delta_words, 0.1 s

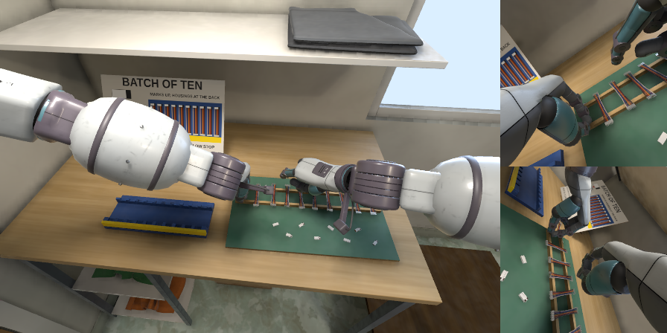R 168 533 440, 14 90 40, -74 -17 65, 0, tips 45 96 117, 41 136 150, 7 49 80. L -29 587 445, 0 100 1, -7 1 -100, 0, tips 22 -53 150, 32 -64 152, 9 -56 78. Base. Head 0 46. Camera 630, 0 72 70, 100 0 0

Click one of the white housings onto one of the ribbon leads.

R down 1t500500500i500500500m500500500 L right 1 up 3 tipaway 0t502482492i497518491m500500500 B500500500
